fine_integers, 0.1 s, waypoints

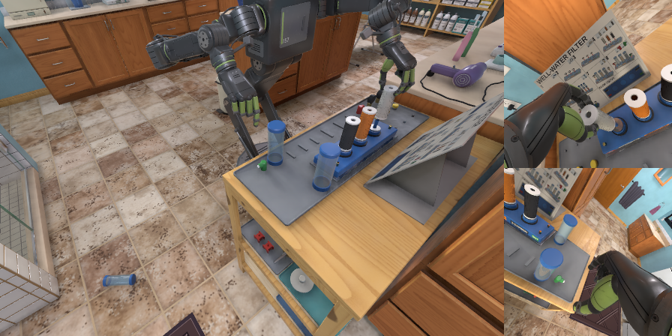R 363 -461 995, 1 1 -100, 100 -1 1, 52, tips 15 1 124, 15 92 126, 6 44 75, -10 40 66, -22 39 60. L 557 -4 1000, 4 0 -100, -100 1 -4, 34, tips 15 -21 124, 24 -70 125, 6 -70 125, -10 -42 56, -22 -42 51. Base. Camera 862 -816 1379, -57 42 -70, 62 78 -3
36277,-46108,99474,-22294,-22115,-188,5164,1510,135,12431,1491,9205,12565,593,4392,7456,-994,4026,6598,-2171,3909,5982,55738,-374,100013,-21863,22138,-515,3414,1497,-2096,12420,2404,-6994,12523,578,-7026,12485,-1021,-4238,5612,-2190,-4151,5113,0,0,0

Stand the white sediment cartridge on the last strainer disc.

36296,-46027,99550,-22333,-22111,-171,5171,1532,123,12449,1496,9201,12568,592,4376,7538,-999,4052,6530,-2127,3913,5902,55632,-1024,99949,-21968,22255,-549,1924,1612,-3727,12063,2283,-6048,12317,559,-6174,12208,-1023,-4323,5572,-2107,-4044,5188,13,3,-3
